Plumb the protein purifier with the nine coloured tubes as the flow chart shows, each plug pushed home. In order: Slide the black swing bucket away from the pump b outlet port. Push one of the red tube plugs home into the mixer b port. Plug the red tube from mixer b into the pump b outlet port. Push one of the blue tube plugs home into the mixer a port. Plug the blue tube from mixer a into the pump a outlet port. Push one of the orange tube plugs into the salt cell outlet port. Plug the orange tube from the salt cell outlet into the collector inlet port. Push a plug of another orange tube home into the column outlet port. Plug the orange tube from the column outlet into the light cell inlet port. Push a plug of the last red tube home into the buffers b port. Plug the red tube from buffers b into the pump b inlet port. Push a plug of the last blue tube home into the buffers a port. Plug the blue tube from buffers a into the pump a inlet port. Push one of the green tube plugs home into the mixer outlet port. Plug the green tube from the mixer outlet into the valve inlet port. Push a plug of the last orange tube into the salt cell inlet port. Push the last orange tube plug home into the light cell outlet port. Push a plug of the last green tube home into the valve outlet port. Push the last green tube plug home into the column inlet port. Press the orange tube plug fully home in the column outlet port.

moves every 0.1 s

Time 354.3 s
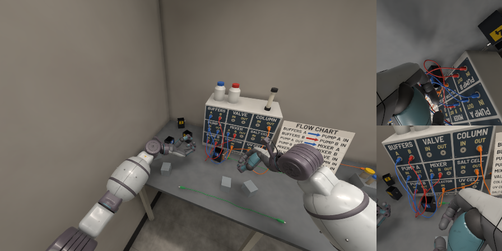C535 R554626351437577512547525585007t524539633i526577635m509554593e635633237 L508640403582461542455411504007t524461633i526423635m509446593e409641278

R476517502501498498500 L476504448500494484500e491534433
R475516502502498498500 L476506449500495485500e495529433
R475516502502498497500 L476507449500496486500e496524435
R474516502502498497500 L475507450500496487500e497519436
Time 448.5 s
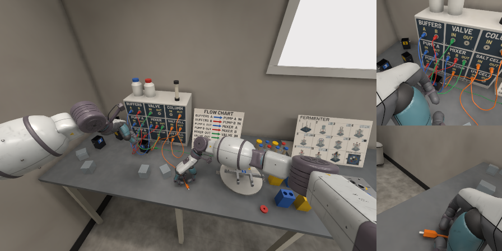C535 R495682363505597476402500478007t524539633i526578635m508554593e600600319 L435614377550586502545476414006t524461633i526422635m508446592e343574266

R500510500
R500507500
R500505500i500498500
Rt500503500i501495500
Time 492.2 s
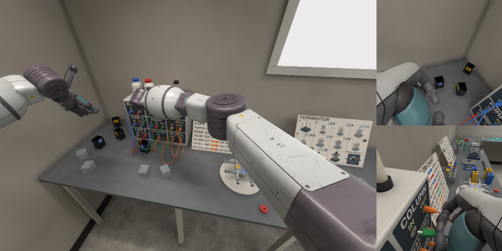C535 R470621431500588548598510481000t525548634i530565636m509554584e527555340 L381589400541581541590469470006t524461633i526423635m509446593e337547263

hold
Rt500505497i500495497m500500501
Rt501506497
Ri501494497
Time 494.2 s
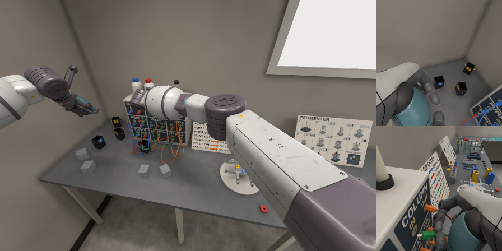C535 R470622432500588548598510481000t526549634i535564636m509556579e526555339 L381589399541581541590469470006t524461633i526423635m509446593e337547263

R499500504i495490494
R500499504
R501499504
R501500503
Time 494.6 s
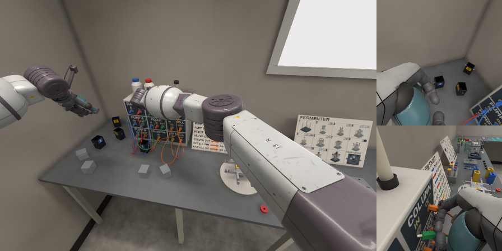C535 R470622434500588548598510481000t526548634i535563636m509556579e525555339 L381589399541581541590469470006t524461633i526423635m509446593e338547263

hold
R498498500
R497495500
R497493500
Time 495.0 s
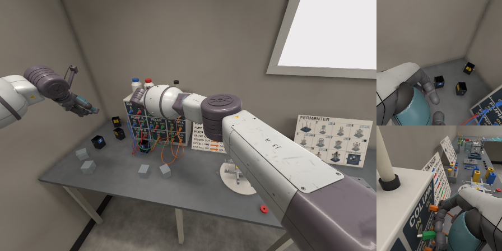C535 R469621434500588548598510481000t526548634i535563636m509556579e524555338 L381589399541581541590469470006t524461633i526423635m509446593e338547263

R498493501
R499495501
hold
R500500500
hold
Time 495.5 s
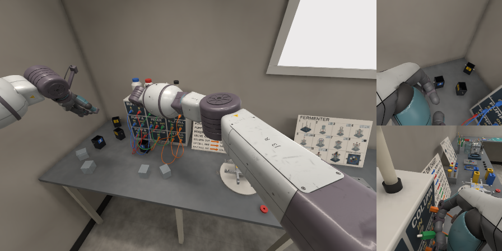C535 R468619434500588548598510481000t526548634i535563636m509556579e523554338 L381589399541581541590469470006t524461633i526423635m509446593e338547263

hold
R500500499
R500501497
R505506497
R510511498
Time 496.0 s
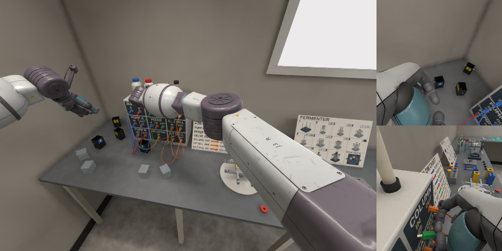C535 R469620433500587548598510481000t526548634i535563636m509556579e525554339 L381589399541581541590469470006t524461633i526423635m509446593e338547263

R513514497
R512513496
R507509497
Rt501516491i496489492
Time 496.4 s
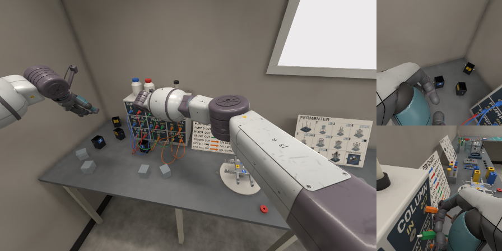C535 R473625432500587549598510481000t526548634i535563636m509556579e530556340 L381589399541581541590469470006t524461633i526423635m509446593e337547263

Rt501518489i496487490
Rt502520488i498483488
Ri504482487m500500499
Rt504515491i503485490m500501498
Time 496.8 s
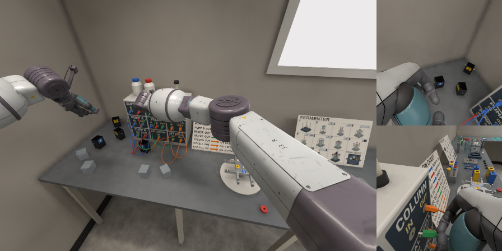C535 R473625432501588548598510481000t522549634i528565636m509556579e530557340 L381589399541581541590469470006t524461633i526423635m509446593e338547263

Rt504514492i503487491
Rt504513493i503488492
Rm500500501
hold
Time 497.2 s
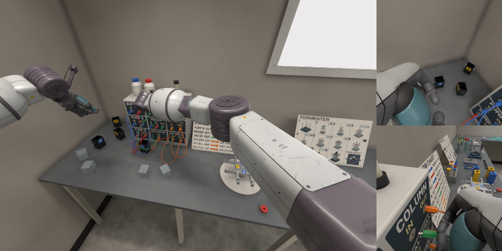C535 R473625432500588548598510481000t522549634i528565636m509557577e530557340 L381589399541581541590469470006t524461633i526423635m509446593e338547263

hold
hold
hold
hold
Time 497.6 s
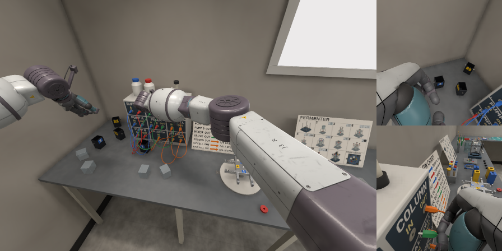C535 R473625432500588548598510481000t522549634i528565636m509556578e530557340 L381589399541581541590469470006t524461633i526423635m509446593e338547263

hold
hold
hold
hold
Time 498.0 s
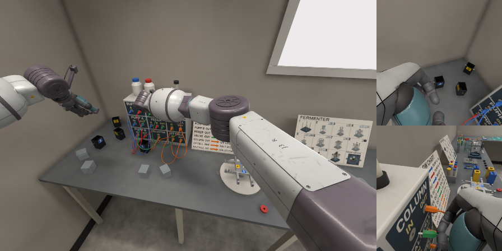C535 R473625432500588548598510481000t522549634i528565636m509556578e530557340 L381589399541581541590469470006t524461633i526423635m509446593e338547263

hold
R500500498
R499499496
R494490497
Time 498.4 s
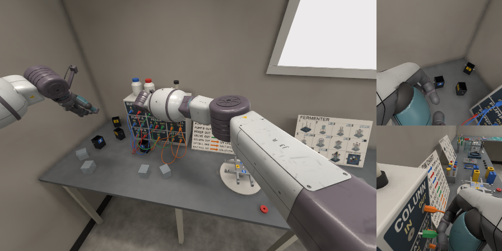C535 R473625431500588548598510481000t522549634i528565636m509556578e531556340 L381589399541581541590469470006t524461633i526423635m509446593e338547263

R490482499
R492486500
R497496499
hold
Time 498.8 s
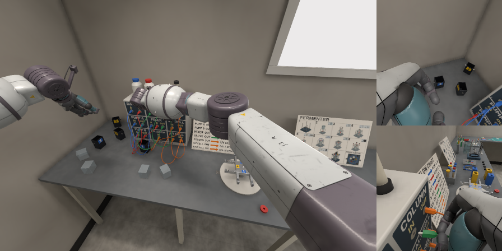C535 R471620431500588548598510481000t522549634i528565636m509556578e529554340 L381589400541581541590469470006t524461633i526423635m509446593e338547263

hold
hold
hold
hold
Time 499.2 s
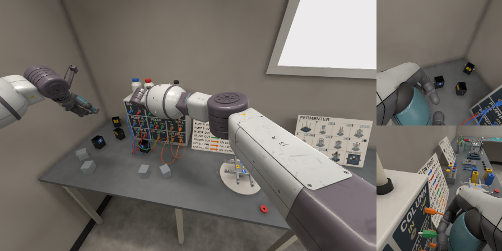C535 R471620431500588548598510481000t522549634i528565636m509556578e529554340 L381589399541581541590469470006t524461633i526423635m509446593e337547263

R499500500
hold
hold
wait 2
R500502502
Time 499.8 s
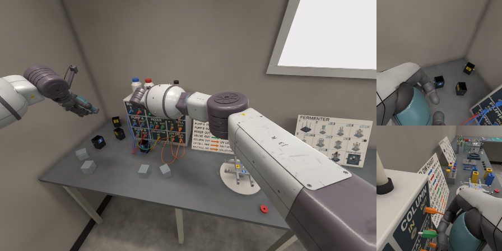C535 R470620431500588548598510481000t522549634i528565636m509556578e529554340 L381589399541581541590469470006t524461633i526423635m509446593e338547263

R500504504
R500503505
R500501504
R501499504
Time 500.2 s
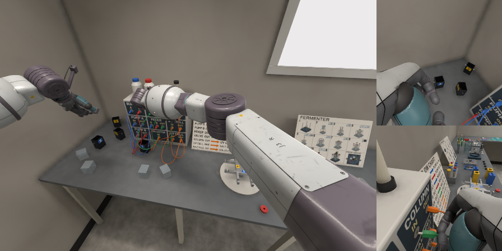C535 R470621432500588548598510481000t522549634i528565636m509556578e527555339 L381589399541581541590469470006t524461633i526423635m509446593e338547263

R501500504
hold
R500499502i503486491
R498498502t505516491i504484489
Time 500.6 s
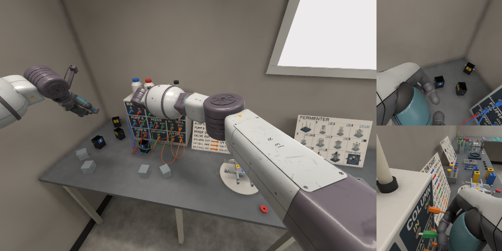C535 R470621434500588548598510481000t522549634i528565636m509556578e526555339 L381589399541581541590469470006t524461633i526423635m509446593e338547263

R496497501t505519489i504482487
R494496501t505516491i504484489
R494495502t505518489i504482487
Rt506521488i505480486
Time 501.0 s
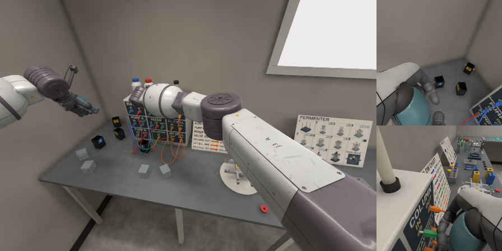C535 R468619434500588548598510481000t522549634i528565636m509556578e524554339 L381589399541581541590469470006t524461633i526423635m509446593e338547263

Rt506523486i505478484
R501501503t507525484i506476482
Rt506523486i505478484
Rt506525484i505476482
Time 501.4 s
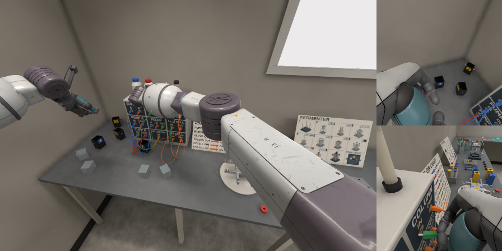C535 R468619434500588548598510481000t522550633i528565636m509556578e523554338 L381589399541581541590469470006t524461633i526423635m509446593e338547263

hold
hold
Rt506522486i505478484
Rt505518489i504482487m500500498
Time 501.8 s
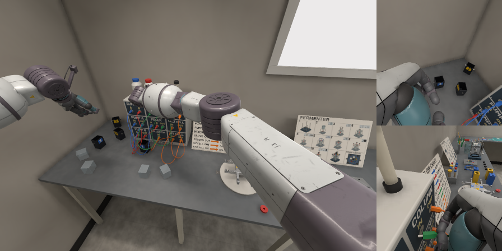C535 R468619434500588548598510481000t522550634i528565636m509556578e523554338 L381589399541581541590469470006t524461633i526423635m509446593e338547263

Rt504515492i503485490
Rt504512493i503488492
Rm500500501
R500500499
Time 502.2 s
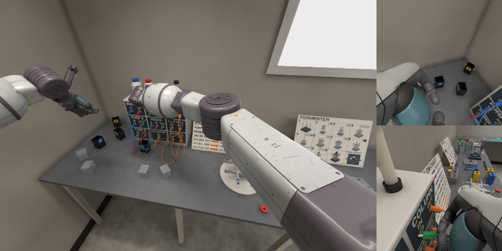C535 R468619434500588548598510481000t522549634i528565636m509556577e523554338 L381589399541581541590469470006t524461633i526423635m509446593e338547263

R501501498
R502502496
R503503495
R503503495
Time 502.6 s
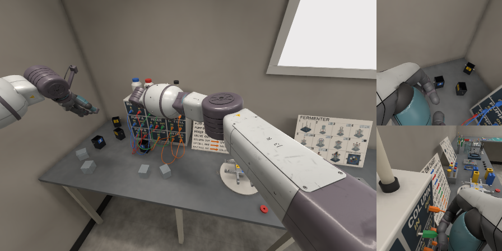C535 R469620433500588548598510481000t522549634i528565636m509556578e525554339 L381589399541581541590469470006t524461633i526423635m509446593e338547263

hold
R500501500
hold
Rm500499501
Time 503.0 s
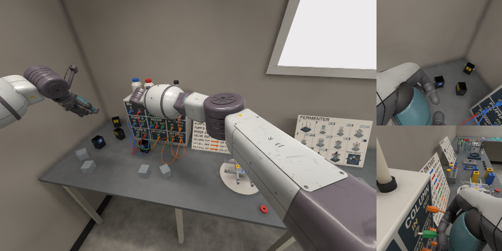C535 R469621432500588548598510481000t522549634i528565636m509556578e526554339 L381589399541581541590469470006t524461633i526423635m509446593e338547263

hold
hold
hold
R503501499
R505502499
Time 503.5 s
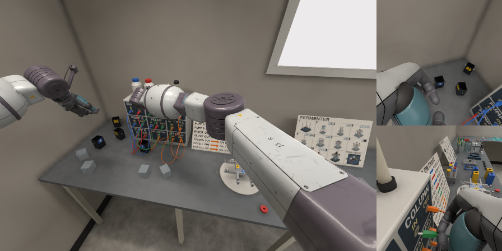C535 R469621432500588548598510481000t522549634i528565636m509555579e527554339 L381589399541581541590469470006t524461633i526423635m509446593e338547263

R505501501
R502500503
R500500504
R499500504
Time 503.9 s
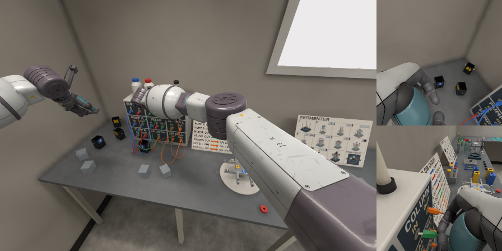C535 R471621433500588548598510481000t522549634i528565636m509555579e527554339 L381589399541581541590469470006t524461633i526423635m509446593e337547263

hold
R500499502t504514492i503486491
R498498501
R496496501t505516491i504484489
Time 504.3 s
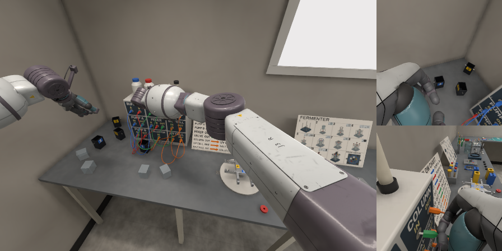C535 R471621434500588548598510481000t522549634i528565636m509555579e526554339 L381589399541581541590469470006t524461633i526423635m509446593e338547263

R494495501t505519489i504482487
R494496502t506521488i505480486
R495498502t506523486i505478484
R498499502t507525484i506476482
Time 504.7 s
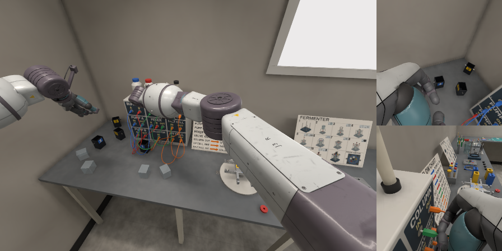C535 R468619434500588548598510481000t522550634i528565636m509555579e523554339 L381589399541581541590469470006t524461633i526423635m509446593e338547263

hold
hold
hold
R500500502
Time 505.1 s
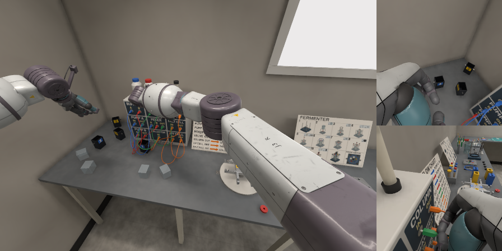C535 R468619434500588548598510481000t522550633i528565636m509555579e523554339 L381589399541581541590469470006t524461633i526423635m509446593e337547263

hold
R501501505
R503501508
R504501510
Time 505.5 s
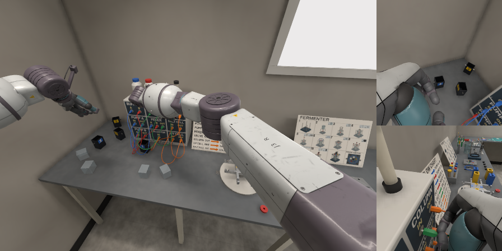C535 R469619435500588548598510481000t522550633i528565636m509555579e523554339 L381589399541581541590469470006t524461633i526423635m509446593e338547263

R504501512
R505501514
R505502515
R504501513
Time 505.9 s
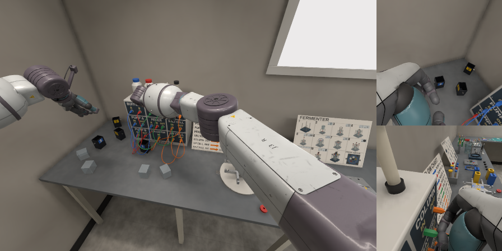C535 R469620437500588548598510481000t522551633i528565636m509555579e521555339 L381589400541581541590470470006t524461633i526423635m509446593e338547264

hold
hold
hold
hold
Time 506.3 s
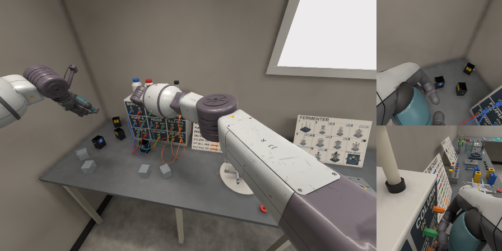C535 R469620437500588548598510481000t522551633i528566636m509555579e521555339 L381588400541581541590470470006t524461633i526423635m509446593e338547264

R504500506
R502501501i506476482
R502501500t505516489i504484487m500500503
Rt503501497i501500495m500500507
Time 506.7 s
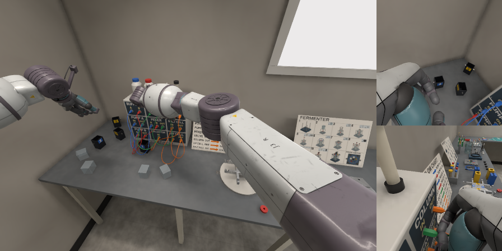C535 R469620435500587549598510481000t522550633i528565636m509555580e522554338 L381589400541581541590469470006t524461633i526423635m509446593e338547263

Rt503490500i499511499m500497511
Rt503489501i498513500m499499511
Rt503489502i498513502
Ri499505501
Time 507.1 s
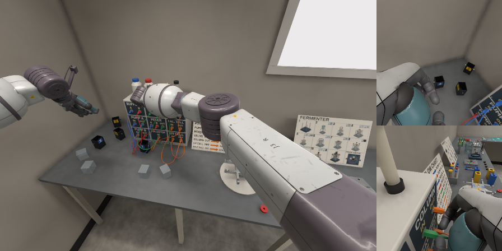C535 R470620436500588548598510481006t524540633i526578635m508554592e522554338 L381589399541581541590469470006t524461633i526423635m509446593e338547263

Rt500499500i500500501
Ri500498500
hold
hold
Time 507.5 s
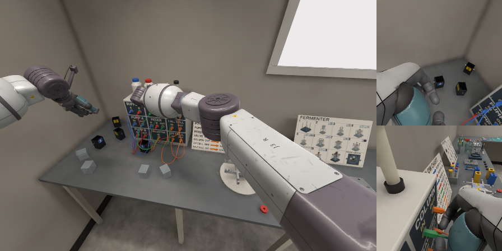C535 R470620436500588548598510481008t525538633i526578636m508554592e522554338 L381589399541581541590469470006t524461633i526423635m509446593e338547263

hold
R500499500
R500494500
R500487498
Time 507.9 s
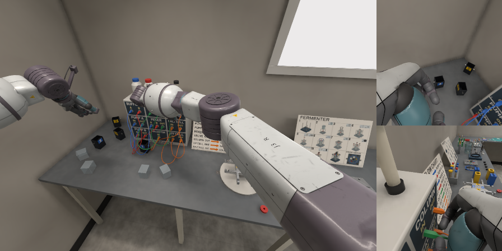C535 R470619436500588548598510481007t525539633i526578636m508554592e523554338 L381589399541581541590469470006t524461633i526423635m509446593e338547263

R499480491501498502500
R497476483502495505500
R499477481503491509500
R501480483504489512500
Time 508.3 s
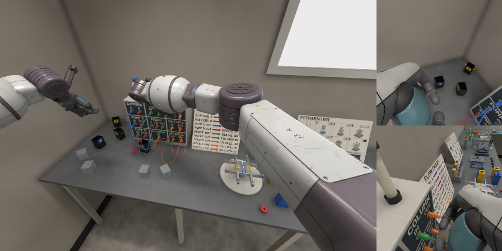C535 R468609430488585552598520490007t525539633i526578636m508554592e537548341 L381589399541581541590469470006t524461633i526423635m509446593e338547263

R502483483505488513500e561496504
R502483481506488514500
R502481477507488514500
R502477472507488514500
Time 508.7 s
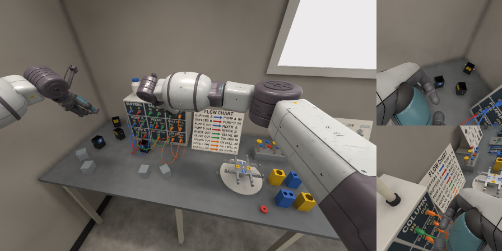C535 R468601422466576555593536507007t525539633i526578636m508554592e561546342 L381589399541581541590469470006t524461633i526423635m509446593e337547263

R503475464506488514500
R505474459505489514500
R508475456504491514500
R510476454503492513500
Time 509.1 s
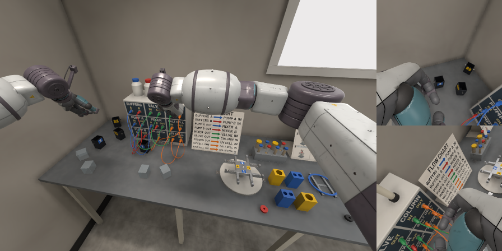C535 R470588403442560555580554525007t525539633i526578636m508554592e583545339 L381589399541581541590469470006t524461633i526423635m509446593e337547263

R512477454502494511500
R513479456502496509500
R513483462501498508500
R512487470500499506500
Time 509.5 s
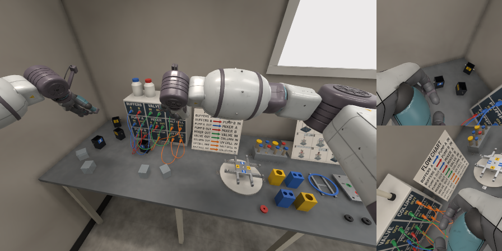C535 R475579386432551554571563531007t525539633i526578636m508554592e599546333 L381589399541581541590469470006t524461633i526423635m509446593e337547263

R507493484
R502499495
hold
hold
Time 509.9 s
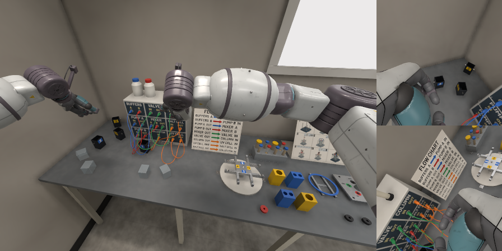C535 R477578383432550553571564531007t525539633i526578636m508554592e603546332 L381589399541581541590469470006t524461633i526423635m509446593e337547263

hold
hold
R501499499
hold
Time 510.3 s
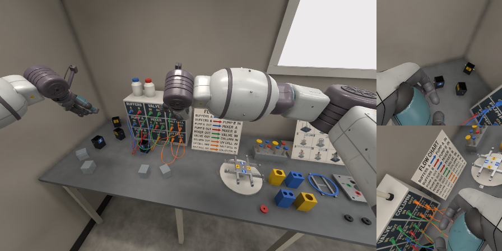C535 R477578383432550553571564531007t525539633i526578636m508554592e603546332 L381589399541581541590469470006t524461633i526423635m509446593e337547263

hold
hold
R504510512497503502500
R509520525494507504500
R512529534491509505500
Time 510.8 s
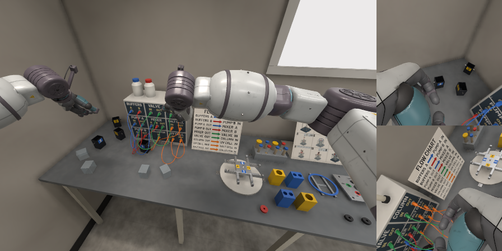C535 R478581386432550554570566526007t525539633i526578636m508554592e603549332 L381589399541581541590469470006t524461633i526423635m509446593e338547263

R513531538490510506500e499516500
R514533540490511506500e497516500
R514533539491511506500e495517501
R514532539491511506500e493517502
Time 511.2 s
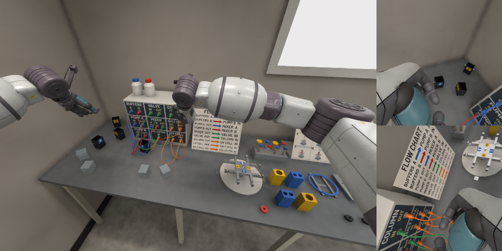C535 R484596405437553556566575503007t525539633i526578636m508554592e602556332 L381589399541581541590470470006t524461633i526423635m509446593e338547263

R514533539490512506500e490517503
R511530539491511506500
R508528538492510506500
R502522533494508504500
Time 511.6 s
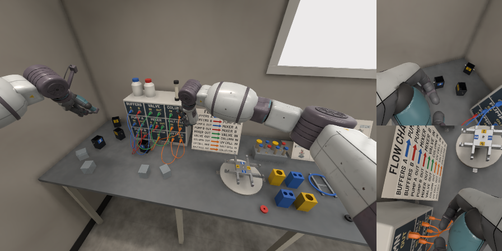C535 R489609421441556558558580482007t525539633i526578636m508554592e596563333 L381589399541581541590470470006t524461633i526423635m509446593e337547263

R498515527496505502500
R494509520
R495506515
R497503508
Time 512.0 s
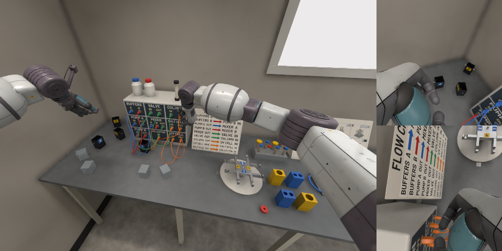C535 R487614431442557558555580477007t525539633i526578636m508554592e589565335 L381589399541581541590469470006t524461633i526423635m509446593e338547263

hold
hold
hold
R495504502
